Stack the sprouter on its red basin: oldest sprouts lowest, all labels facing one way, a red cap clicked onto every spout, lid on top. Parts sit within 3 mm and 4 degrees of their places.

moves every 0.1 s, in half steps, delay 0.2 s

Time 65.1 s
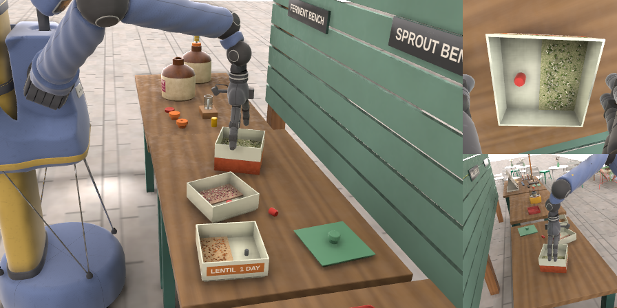C526 R510645596504600501519498598153t500400672i515598674m485598674e423537528

R473494375500546502500
R470500371499548502500
R469506376497548503500e440506461
R470512380497546503500e434466490
R473518383498546502500e435442511
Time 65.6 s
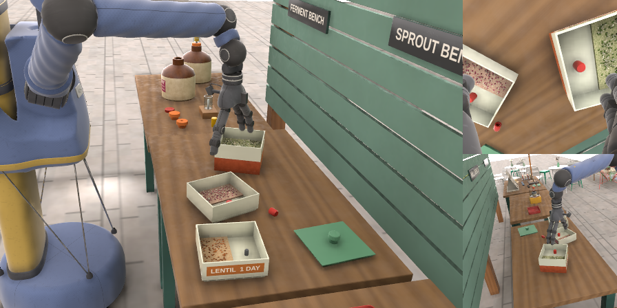C526 R504640567502600501554498584153t500400672i515599674m485598673e409544513

R473526383498544502500e445454511
R475526399498538502500e463474507
R479524419498532500500e476498493
R485514444498522500500
R490506467498512500500
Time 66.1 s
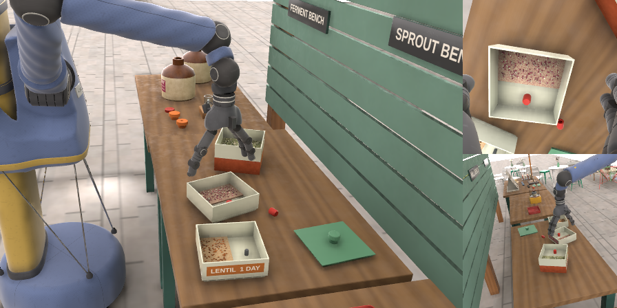C526 R497647538500600501582500558153t500400672i515599674m485598673e393534512

R495502487
hold
hold
hold
R502510502500498498500
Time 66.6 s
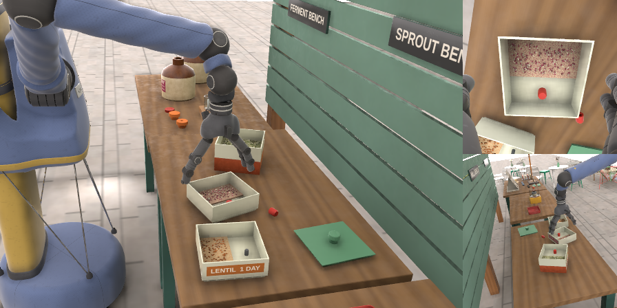C526 R496649531500600500586500551153t500400672i515599674m485598673e391535510

R507528503
R507548503500498500500
R503558503500498500500
R500550502
R496532501
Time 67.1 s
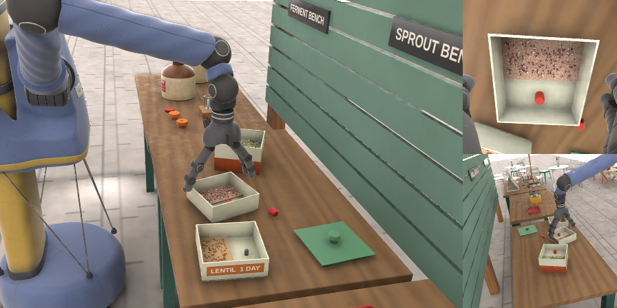C526 R498656531500600500585500552153t500400672i515599674m485598673e393538509

hold
R497500503
hold
hold
hold
